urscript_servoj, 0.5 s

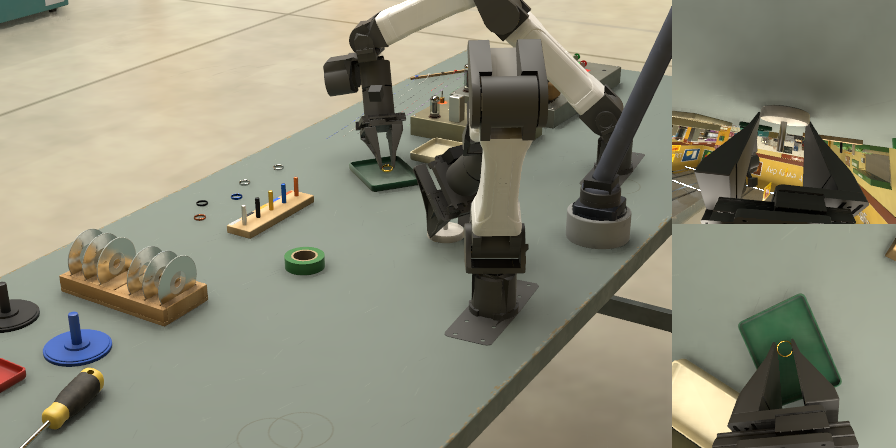R joints 16 46 70 75 65 69, 418 -87 31, -27 36 -89, 83 56 -2, 20. L joints 64 -28 159 7 115 26, 216 102 17, 64 -35 -68, 48 87 0, 59. Camera -435 1624 759, 45 -80 -41, -88 -48 -3
servoj([0.2715, 0.8017, 1.2204, 1.3033, 1.1325, 1.2090]) # right
rq_move(187) # right
servoj([1.1213, -0.4825, 2.7778, 0.1295, 2.0074, 0.4480]) # left
rq_move(54) # left

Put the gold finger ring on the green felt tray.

servoj([0.2699, 0.8193, 1.2385, 1.2663, 1.1376, 1.2020]) # right
rq_move(136) # right
rq_move(16) # left
